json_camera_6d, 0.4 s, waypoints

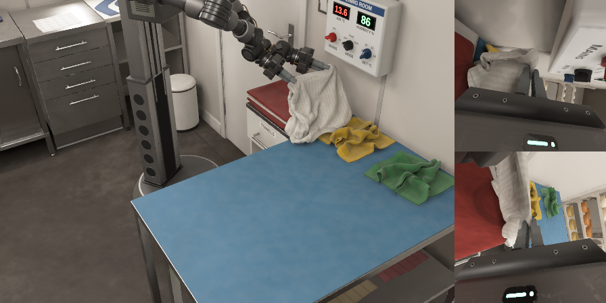R 268 -286 1983, 79 62 0, 27 -35 -90, 6. L 418 -349 2050, 90 39 -20, 11 -64 -76, 7. Base. Camera 1959, -4 -81 -58
{"right": {"position": [0.268, -0.286, 1.983], "rotation": [0.554, -0.707, 0.440, 0.272, -0.346, -0.898], "gripper": 0.006}, "left": {"position": [0.418, -0.349, 2.050], "rotation": [0.422, -0.663, 0.619, 0.110, -0.640, -0.760], "gripper": 0.007}, "base": [0.000, 0.000, 0.000]}

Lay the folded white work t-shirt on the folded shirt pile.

{"right": {"position": [0.252, -0.299, 2.084], "rotation": [0.550, -0.746, 0.376, 0.328, -0.221, -0.918], "gripper": 0.004}, "left": {"position": [0.401, -0.357, 2.154], "rotation": [0.436, -0.722, 0.537, 0.189, -0.510, -0.839], "gripper": 0.008}, "base": [0.000, 0.000, 0.000]}
